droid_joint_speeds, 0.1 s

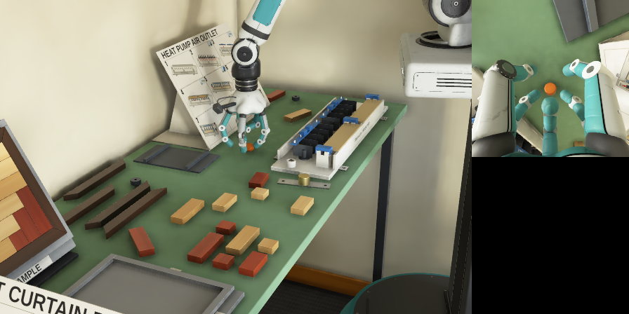R joints -6 46 107 -1 27 100, 557 53 31, 0 -1 -100, -6 -100 1, 47, tips 0 -47 146, 44 -15 146, 16 21 146, 12 -17 93, -25 -8 146. Torso joints 741. Base. Camera 259 1653 688, 19 -90 -40, -98 -19 -3

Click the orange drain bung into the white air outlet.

[0.00, 0.06, -0.04, 0.00, -0.02, 0.00, 0.70, 0.000, 0.000, 0.000, 0.000, 0.000, 0.000, 0.000, 0.000, 0.000, 0.000, 0.000, 0.000, 0.000, 0.000, 0.000, 0.000, 0.000, 0.000, 0.00]
